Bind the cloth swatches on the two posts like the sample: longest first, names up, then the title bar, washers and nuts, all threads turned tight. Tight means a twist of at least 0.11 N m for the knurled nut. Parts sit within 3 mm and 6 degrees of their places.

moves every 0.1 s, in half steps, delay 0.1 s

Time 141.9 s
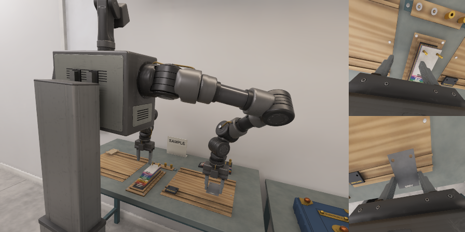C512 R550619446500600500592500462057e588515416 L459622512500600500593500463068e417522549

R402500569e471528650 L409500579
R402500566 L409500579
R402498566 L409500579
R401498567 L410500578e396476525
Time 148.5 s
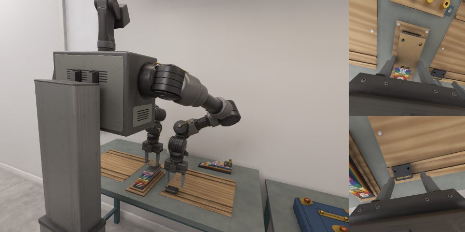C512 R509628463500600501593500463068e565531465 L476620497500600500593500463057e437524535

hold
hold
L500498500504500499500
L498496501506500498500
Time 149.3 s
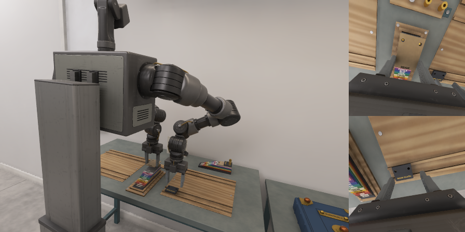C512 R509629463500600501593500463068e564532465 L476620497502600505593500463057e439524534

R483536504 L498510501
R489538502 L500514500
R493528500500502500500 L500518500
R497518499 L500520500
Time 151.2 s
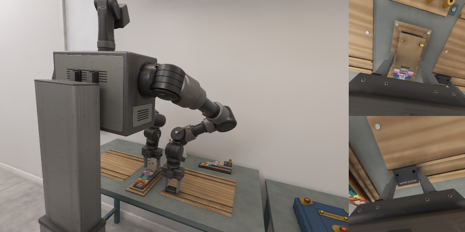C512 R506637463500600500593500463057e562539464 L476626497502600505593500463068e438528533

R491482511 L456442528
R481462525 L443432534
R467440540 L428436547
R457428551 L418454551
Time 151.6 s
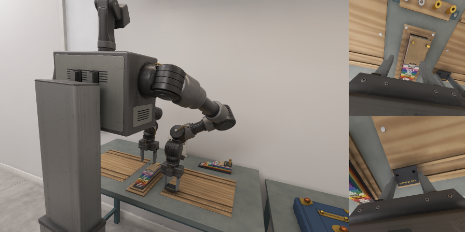C512 R505634466500600500593500462057e560536467 L468616501500600500593500463068e431521541

R448430562e444442581 L410476556
R442442571e436446577 L408492560
R436464580e431462566 L408500560
R434482581 L408502557
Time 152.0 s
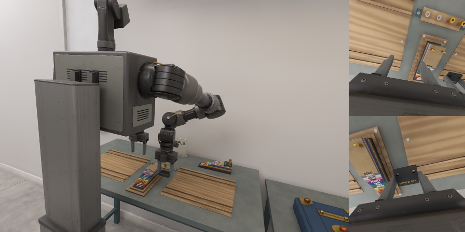C512 R493620479500600500593500463057e546524485 L449610514501600500593500463068e408515554

R435496578 L410500556e392486533
R440498575 L408500557e391482525
R453500559 L418500553
R466500542 L424504549
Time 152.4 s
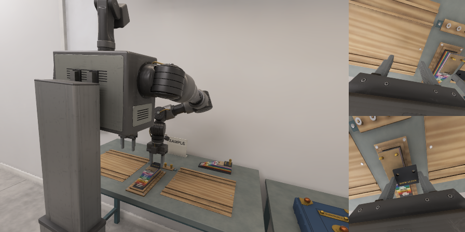C512 R480618495500600500593500463057e533523493 L430610525500600500593500463068e386512559

R483508521 L444512535
R494514509 L462520523
L482516510
hold
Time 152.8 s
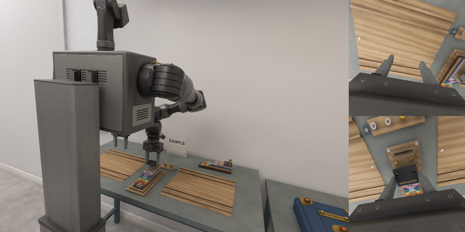C512 R477620499500600500593500462057e531524494 L420613531500600500593500463068e374513559

hold
hold
hold
R503498512
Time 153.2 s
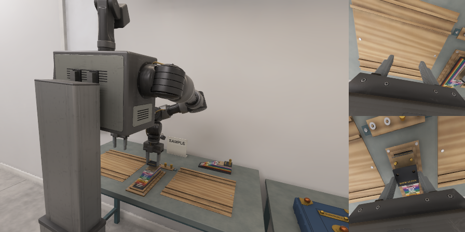C512 R477620499500600500593500463057e531524494 L419613531500600500593500463068e374513559

R510498522
R515496529
R512498525
R507502517
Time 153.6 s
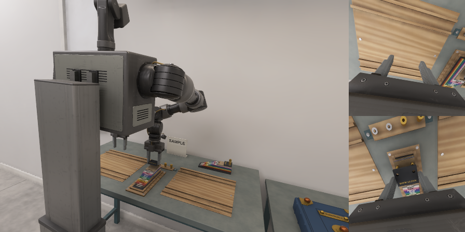C512 R479620503500600500593500463057e532523494 L419613531500600500593500463068e374513559

R502508506 L500500500
R500514500
R499518498
R500520500
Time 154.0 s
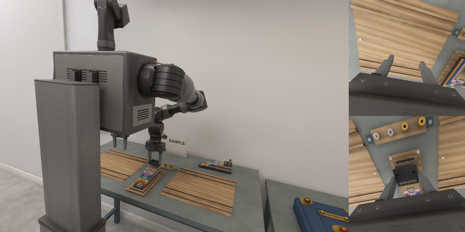C512 R479622505500600500593500463057e531525493 L419613532500600500593500463068e374513559

R502520499500500500511
R502516499
hold
hold
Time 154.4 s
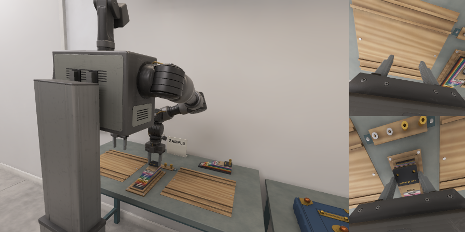C512 R479624505501600501593500463065e531527493 L419613531500600500593500463068e374514559

hold
hold
R499498498
hold
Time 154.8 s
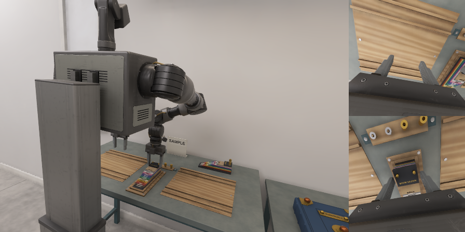C512 R479625505500600500593500463068e531527493 L420613532500600500593500463068e374513559

hold
hold
R499480506
R498460516
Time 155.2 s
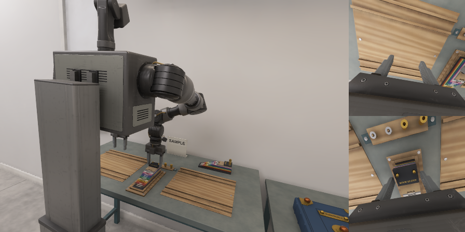C512 R479625505500600500593500463068e531526493 L420613532500600500593500463068e374513559

R495448539
R493454561500500500460
R492476588500500500460
R490504603498500501460e450484522
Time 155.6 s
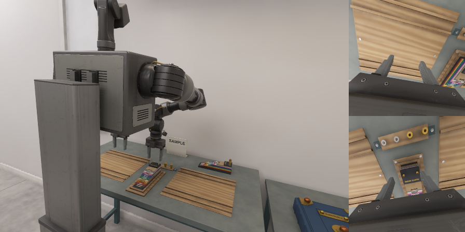C512 R478617512500600500593500463066e530520495 L420613531500600500593500463068e374513559

R490536603500500500473
R491556590
R493560568
R497550548
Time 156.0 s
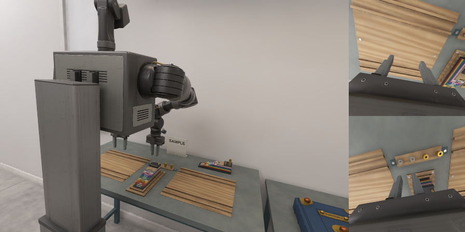C512 R476622532500600499593500463025e517521499 L419613532500600500593500463068e374514559

R500530524
hold
hold
R500500500
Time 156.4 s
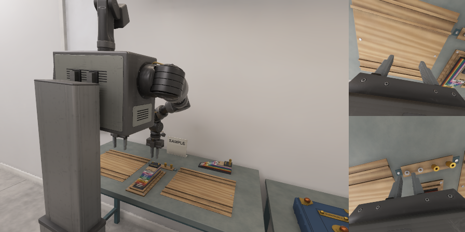C512 R476629538500600500593500463025e510526499 L420613532500600500593500463068e374514559

hold
hold
R499514498
R499526496
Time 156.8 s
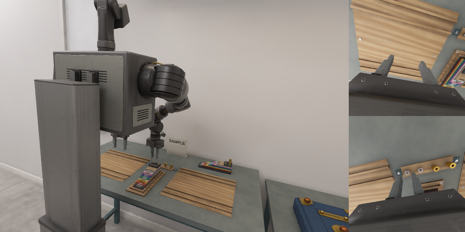C512 R476629538500600500593500463025e509526499 L419613532500600500593500463068e374514559

R499536496
R501536497
R500530500
R497520499
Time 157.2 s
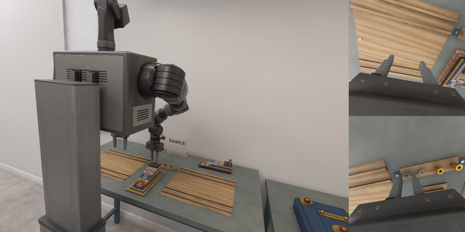C512 R476636538500600500593500463025e506531498 L420613532500600500593500463068e374514559

hold
hold
hold
R502500499500500500483
hold
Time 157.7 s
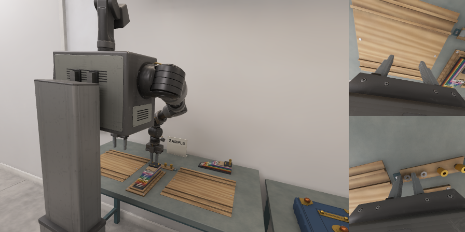C512 R475637538500600500593500463025e506532498 L420613532500600500593500463068e374514559

hold
hold
hold
hold
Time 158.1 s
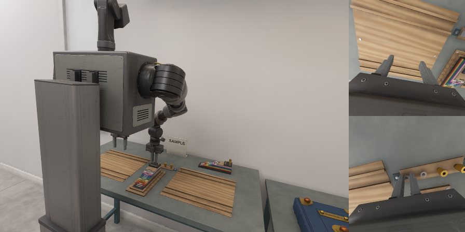C512 R476637538500600500593500463015e506532498 L419613532500600500593500463068e374514559

R502490499
R501472497
R501448487
R499426470
R500414450
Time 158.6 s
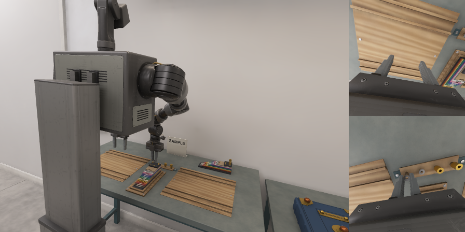C512 R476630536500600501593500463015e513526499 L419613532500600500593500463068e374514559

R500416432
R501432420
R500454411
R500474418e537486490
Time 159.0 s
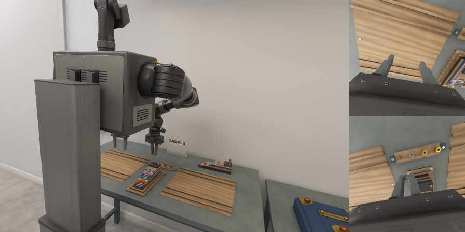C512 R476615522500600501593500463015e525518497 L420613531500600500593500463068e374514559

R499490435
R500502457
R499514477
R500514493
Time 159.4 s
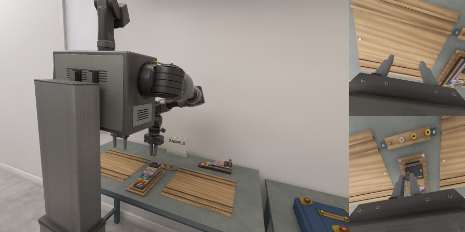C512 R476613511500600500593500463015e528518496 L420613531500600500593500463068e374513559

hold
R500502500
hold
hold
R500512500
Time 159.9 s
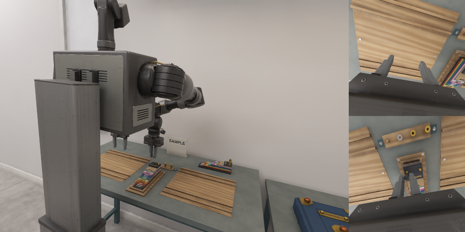C512 R476615510500600500593500463015e528519496 L420613532500600500593500463068e374513559

R500524500
R499530498
R499528498
R500524500
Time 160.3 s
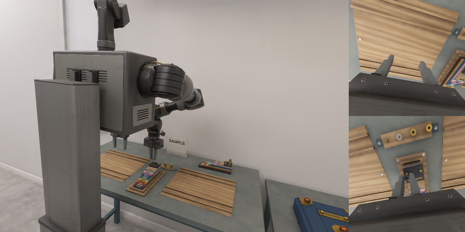C512 R476619510500600500593500463015e527523495 L420613532500600500593500463068e374513559

R502518499
R500514500
R500512500500500500510
R500508500
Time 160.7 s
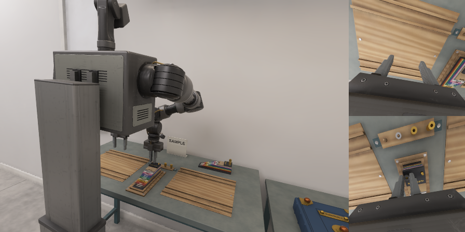C512 R476623510500600500593500463015e527525495 L420613532500600500593500463068e374513559

hold
hold
R500496500
R500484500
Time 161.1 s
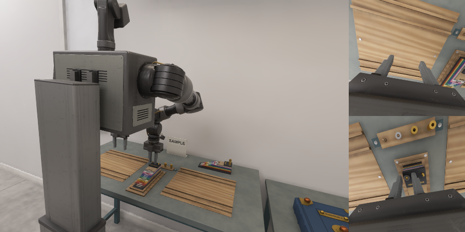C512 R476624510500600500593500463025e527526495 L420613532500600500593500463068e374513559

R502470503
R507468517
R514474534
R524490556
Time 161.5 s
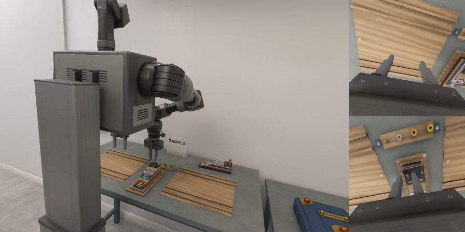C512 R477619512500600500593500463025e528521496 L420613531500600500593500463068e374513559

R531504574
R535528580
R533546577
R526550560
